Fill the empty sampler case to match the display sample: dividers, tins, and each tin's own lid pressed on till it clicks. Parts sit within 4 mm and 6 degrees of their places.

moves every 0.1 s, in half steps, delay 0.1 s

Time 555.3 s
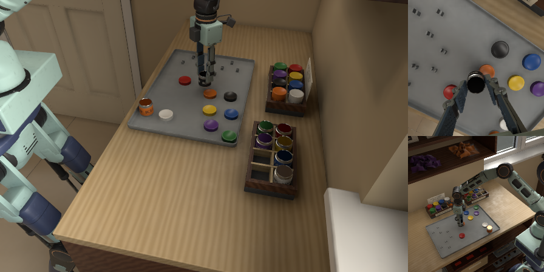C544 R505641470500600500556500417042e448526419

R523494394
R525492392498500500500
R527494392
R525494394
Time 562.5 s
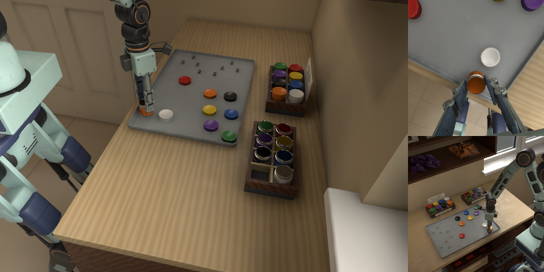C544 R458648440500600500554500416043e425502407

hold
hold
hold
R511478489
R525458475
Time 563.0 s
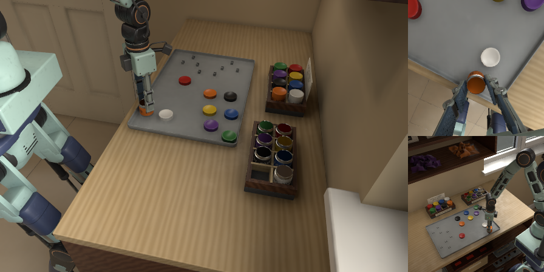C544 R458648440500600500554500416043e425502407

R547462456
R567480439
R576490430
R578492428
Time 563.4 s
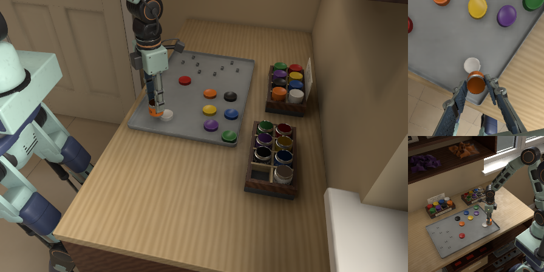C544 R467641432500600500554500416043e423501400

R576492428
R576494430e523528457
R576494430498498498500e523530457
R574494430
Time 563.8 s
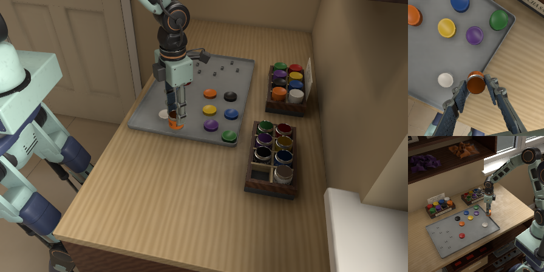C544 R486639414500600501554501416043e427507390

R576492430
R576492430
R576492430
R576494430
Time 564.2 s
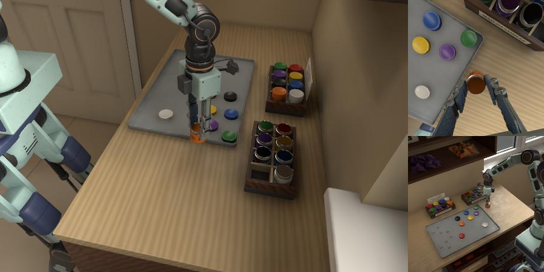C544 R502637399500600500555500416043e433514382

R576494430
R574494430
R576492430
R578492434
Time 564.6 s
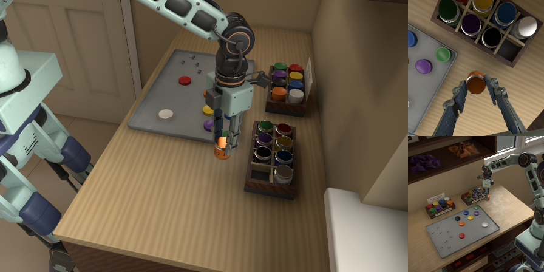C544 R519636384500600500555501416043e440524376

R584494445498498498500
R588494459
R571500475
R549506488
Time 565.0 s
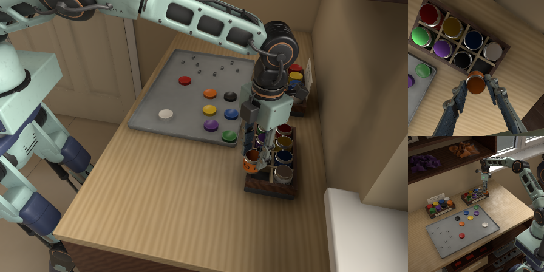C544 R534635374499600500556501417043e450541376

R524504495
hold
hold
hold
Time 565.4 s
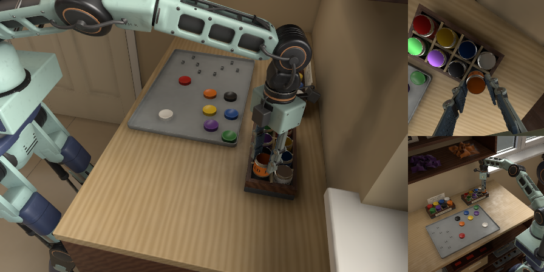C544 R541636372500600500556500417043e454549379

hold
R500510502
R500518502
R500526502
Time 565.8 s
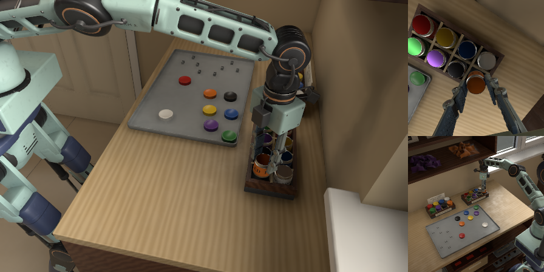C544 R541637372500600500556499417043e454549379

R500528500
R500526500
R500522500
R500512500
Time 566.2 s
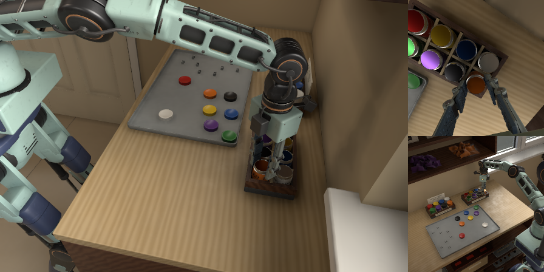C544 R541642372500600500556500417043e455552379

hold
hold
R502500500500500500513
hold
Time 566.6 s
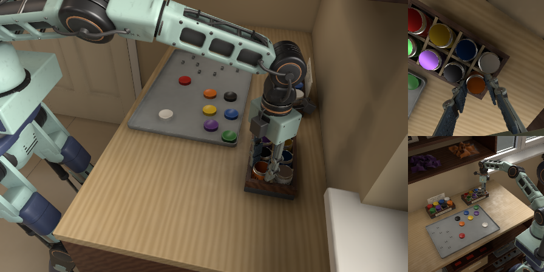C544 R541643372500600500556500417043e455552379

R500500500
hold
R498482500
R496454500
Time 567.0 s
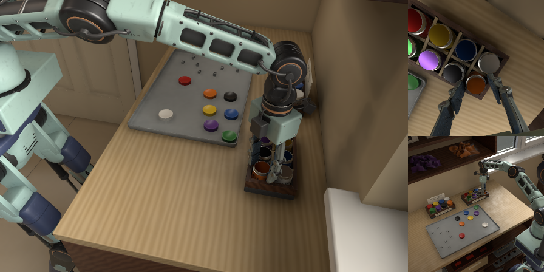C544 R541643372500600500556500417056e455552379

R476442505502500500500e473446481
R445460511502500498503
R422482520502500498500
R415496543504500498500
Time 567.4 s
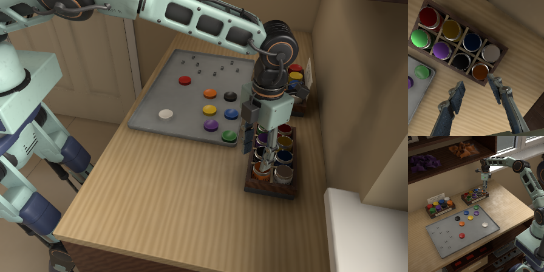C544 R535634373501600500556499417056e449541375

R421506564504500498500
R438512584504498498500
R458510596504498498500
R465510605504500498500
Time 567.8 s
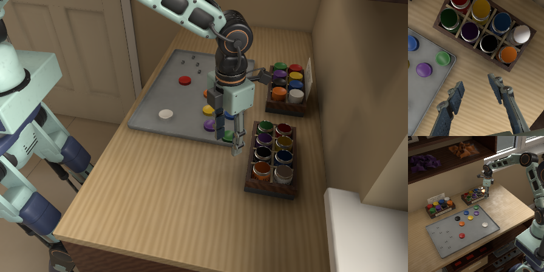C544 R519634386505600502556499417059e438523375

R465510603504500498500
R465510603504498498500e496480533
R466508601504498498500
R466508601504500498500
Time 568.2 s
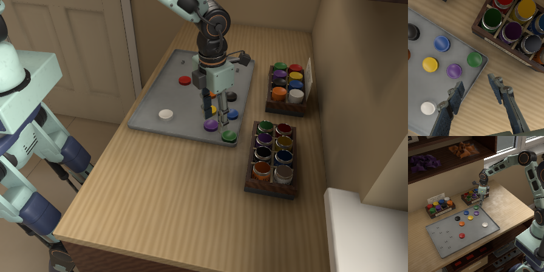C544 R510637411508600504557499418059e437517383

R464510601504500498500
R466510601504500498500
R467508603506498497500
R467508603505498495500
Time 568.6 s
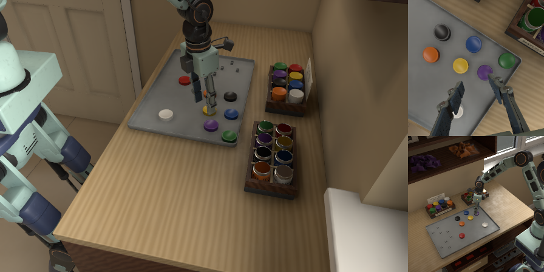C544 R503639433510599506556499417059e437513394

R465508603503500496500
R464508601504500498500
R466508601504498498500
R466510601503498496500e501502556
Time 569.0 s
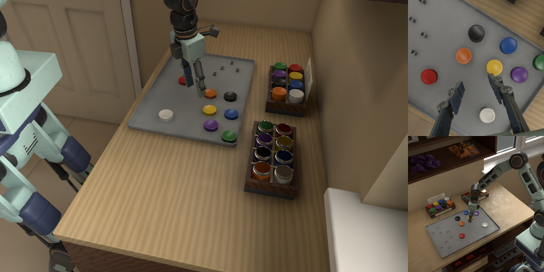C544 R496640452513599509557500418059e436511406

R467508603503500496500
R465508603503500496500
R468508595
R475512572502500498500
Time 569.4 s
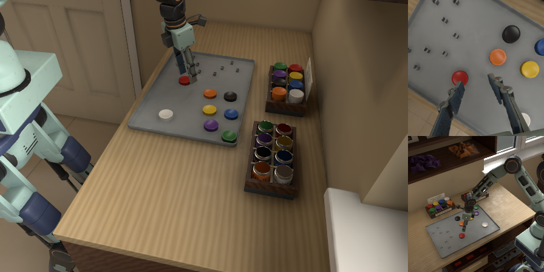C544 R489642474516598511557500418059e436512420

R484514548504498498500
R493510521
hold
R500500500500500500500
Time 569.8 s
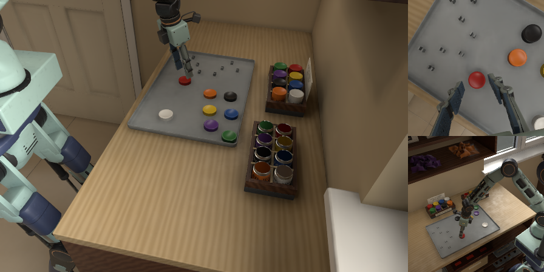C544 R485645486517598512558500418059e436513428

hold
hold
R502530498
R504556498
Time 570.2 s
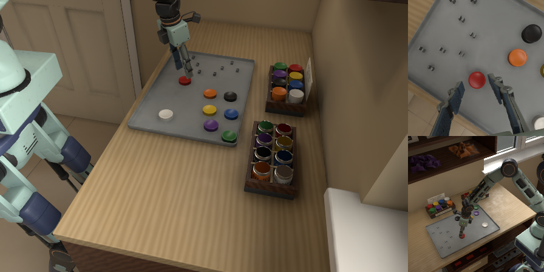C544 R485645486517598512558500418059e436513428

R504546501
R502518502500500500460
R498504500500500500460
R500504498500500500460
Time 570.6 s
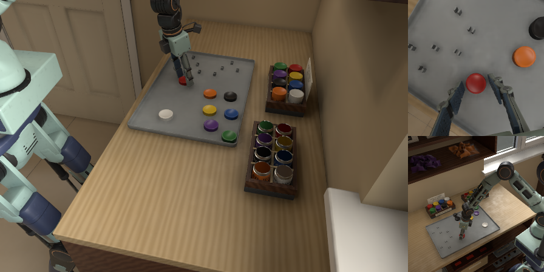C544 R485653486517598512558500418056e439518432

R500504500500500500460
R500502500500500500490
R500502500500500500490
R500502500500500500490
hold
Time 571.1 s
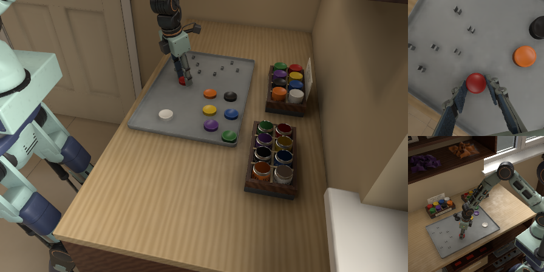C544 R485654486517598512558500418045e439518432

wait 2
R513476488
R527452472
R546454450
R566472431
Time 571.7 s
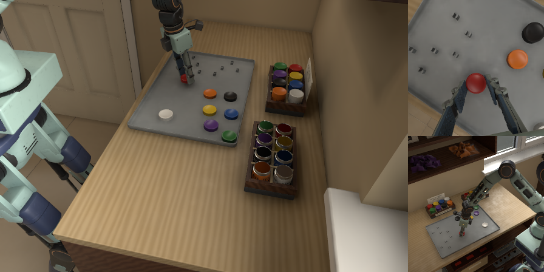C544 R488649483517598512558500418045e438516428

R577482422500502500500
R577484422
R575482424e520520437
R575484422
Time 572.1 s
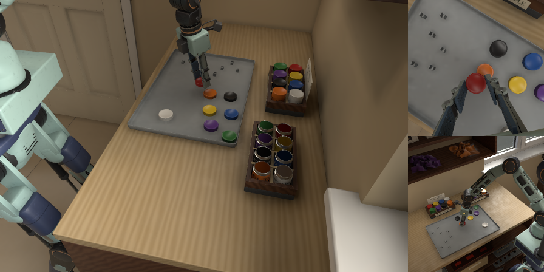C544 R503644468517598512557500418045e442517415

R577484420
R575484422500502500500
R575482422
R575482424
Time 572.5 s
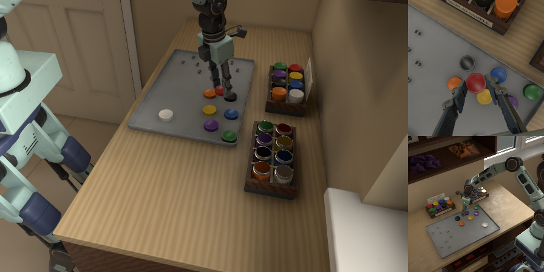C544 R517640453517598512557500418045e446523402

R575482422
R573484424
R575484424
R577484422
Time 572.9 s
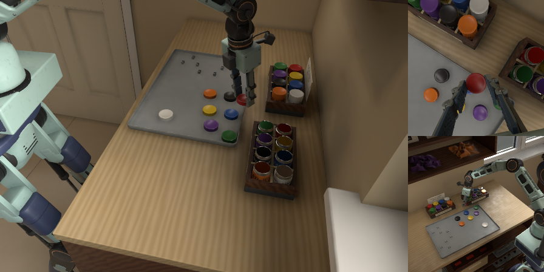C544 R533636436517598512557501418045e450530395

R575484424500502498500
R573484426
R570494431
R563506440
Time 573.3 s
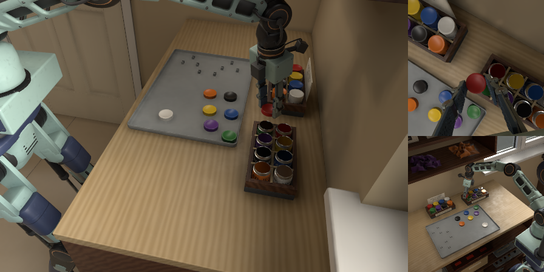C544 R552632417517598512556501417045e456544392

R541520459
R518528484
R506518497
R502506500
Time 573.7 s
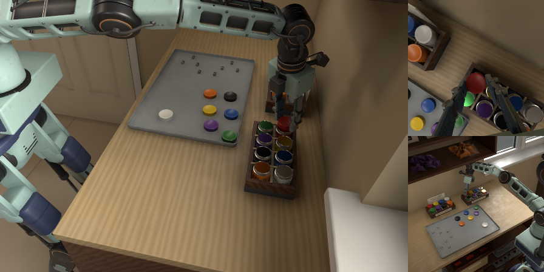C544 R561636408517598512556501417045e461559396

hold
hold
R498504500
R498510500
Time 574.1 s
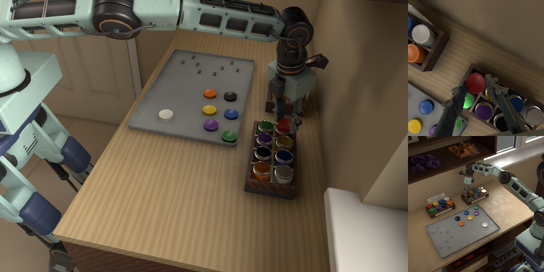C544 R561637408517598512556500417045e461559396

R498512500
R500512500
hold
hold
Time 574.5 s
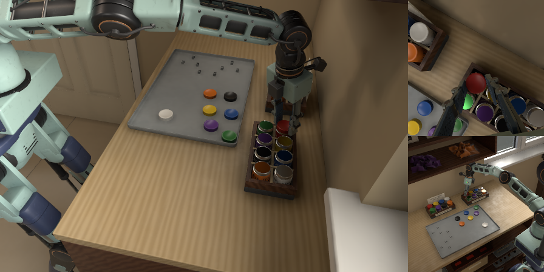C544 R560639408517598512556500417045e461559395

hold
R500500500500500500510
R500500500500500500507
hold
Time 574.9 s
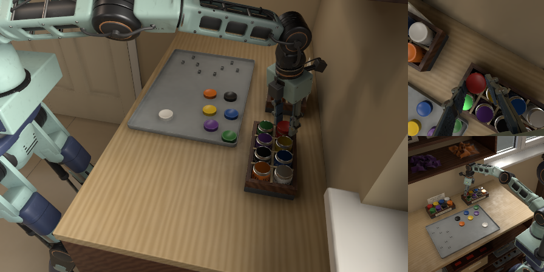C544 R561639408517598512556500417047e461559395

hold
R500492500
R500478500
R504474503500500498468
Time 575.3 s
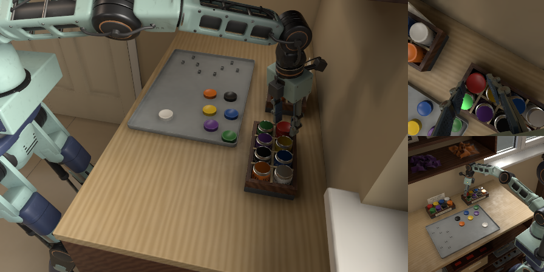C544 R561638408517598512556500417052e461559395

R511486509502500498500
R513498508
hold
hold
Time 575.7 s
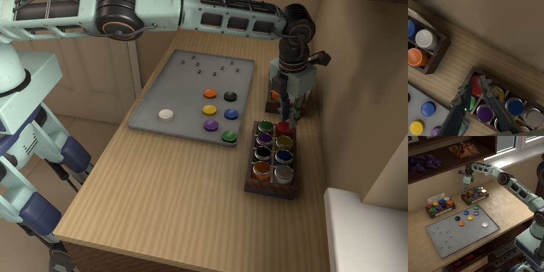C544 R563636410518597513556500417020e462560398

R500500500
R500502500500500498480
hold
R500498498
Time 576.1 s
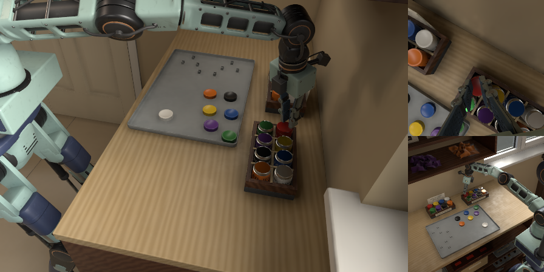C544 R563636410519597512556500417015e462560398

hold
hold
hold
R500504500
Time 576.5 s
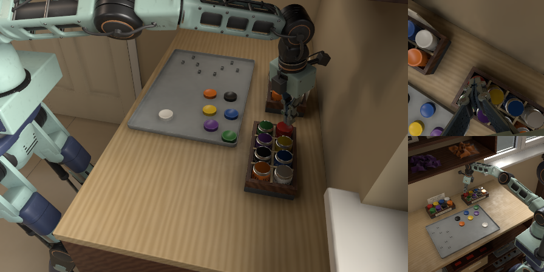C544 R563636410519597512556500417000e462560397

R500510500
R500514500
R500514500
R500510500
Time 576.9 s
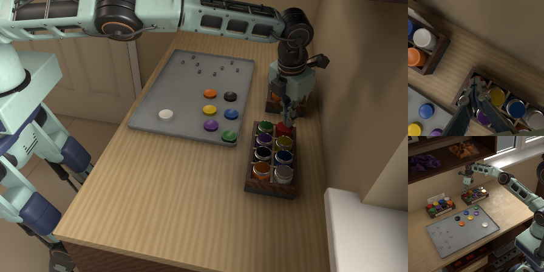C544 R563638410519597513556500417000e462560397

R500508500
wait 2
R500514500
R500522500
R500528500500500502500
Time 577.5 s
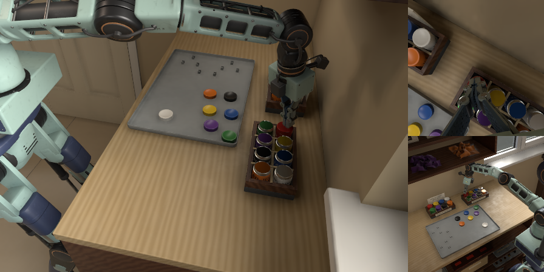C544 R563638410520597513556499417000e462561397

R500534500
R500536500
hold
hold
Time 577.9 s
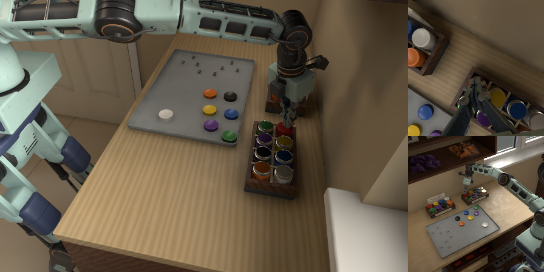C544 R563638410520597513555500417000e462562397

R500504500
R496476502500500502540
R478456515500500502540
R453450526498500500540e469404464
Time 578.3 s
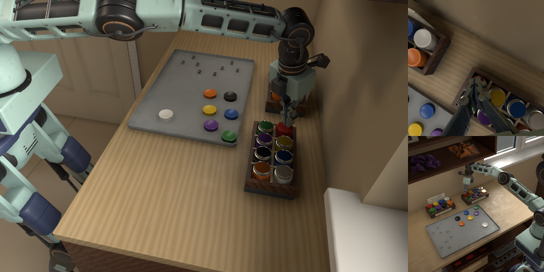C544 R562636410519597513555500417003e462560397

R432480539498500500540
R423508546500500502537
R416522551
R416524551
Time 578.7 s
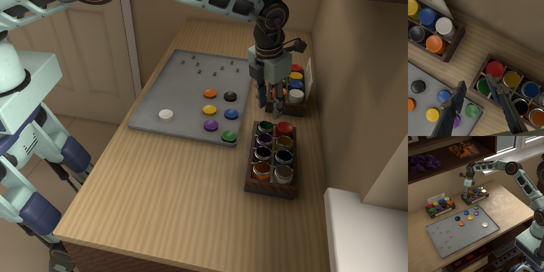C544 R547633419519598512555499417056e454539390

R414524551500502504500
R417522549
R418522551499500504500
R416524551
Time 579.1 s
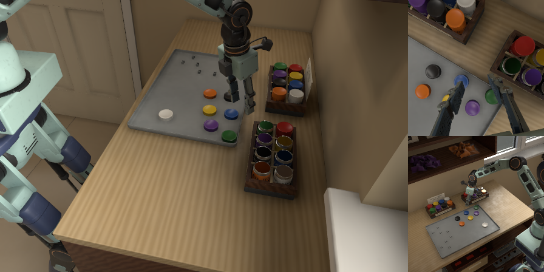C544 R531637429518598511554500416058e447527391

R416522553
R418522551e481470523
R434522539
R455524528
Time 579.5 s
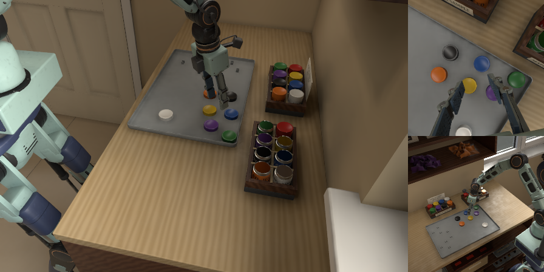C544 R514641439518598510554499416058e442518397

R478516515
hold
R500500498500500502500
hold
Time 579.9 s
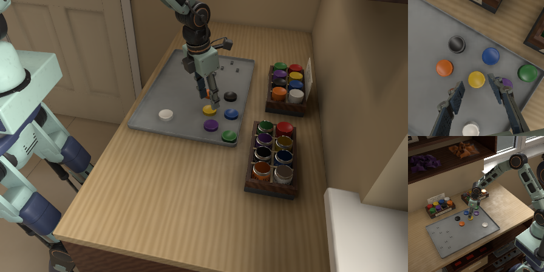C544 R507645443517598510555499416058e441517400

hold
R502530502
R504556501
R504548501
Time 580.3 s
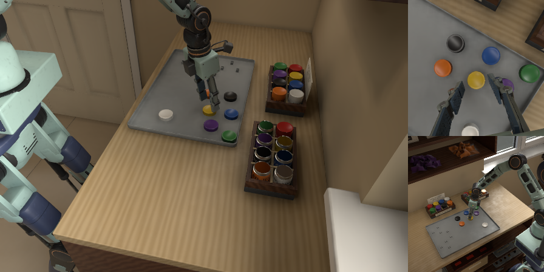C544 R507647443516598511555500416058e442518400

R502520500500500500460
R500506500500500500460
R500504500500500500460
R500502500500500500460
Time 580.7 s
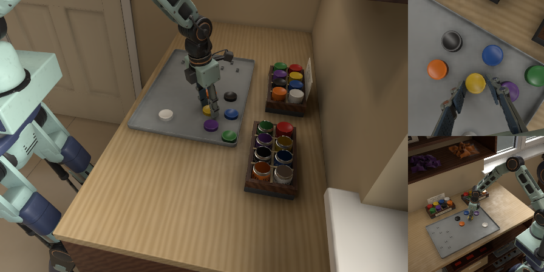C544 R508654443516598511555500416045e446522401

R500500500500500498490
R500500500500500498490
R500500500500500500490
hold
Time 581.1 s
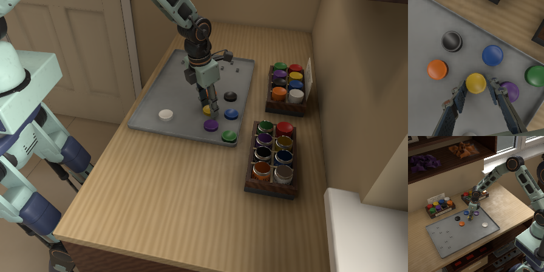C544 R508654443517598511555500416045e445522401

hold
hold
R502468498
R509438493
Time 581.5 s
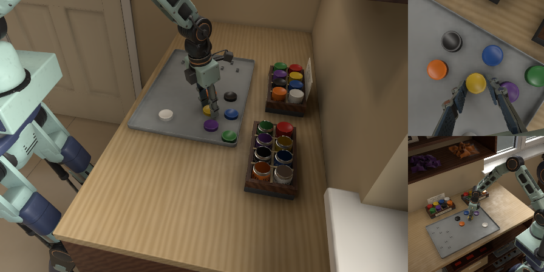C544 R508653443516598511554500416045e445522401

R530434468
R558450444
R576468428
R579478424
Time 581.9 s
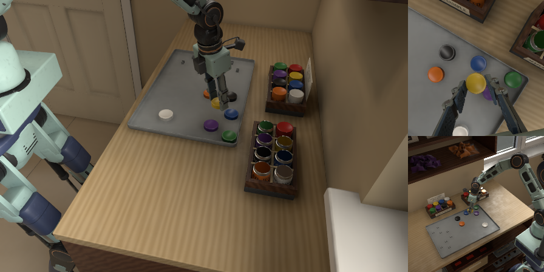C544 R514641437516598511555500416045e442519395

R581480423
R581482423498500498500
R579482424
R579482426
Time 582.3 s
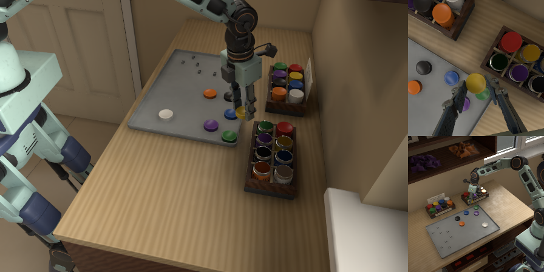C544 R532637420515598511555501416045e447528388

R579480426
R580484427500498498500
R572492432
R563502442498500498500
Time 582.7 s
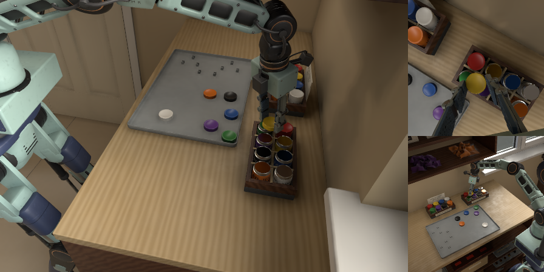C544 R551633402515598512556501417045e454542385

R543514460
R522528483
R507522495
R502508498
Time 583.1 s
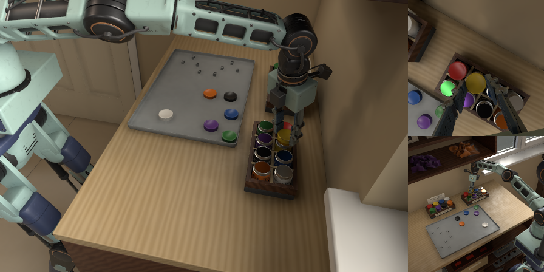C544 R558637395516598511556500417045e460557389

hold
hold
R500504500
R500510500
